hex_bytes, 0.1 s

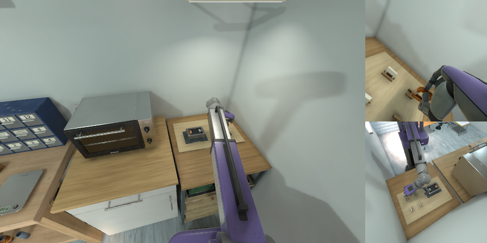R 319 658 729, 13 99 -6, 97 -12 19, 0, tips 18 36 104, 19 58 104, 7 32 76, -8 29 69, -16 31 59. Base. Camera 787, 0 66 75, 100 0 0

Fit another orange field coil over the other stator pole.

81E6CC7D8800800800FFF8008008008008008008007FC7F18018097F38058027F2800800800
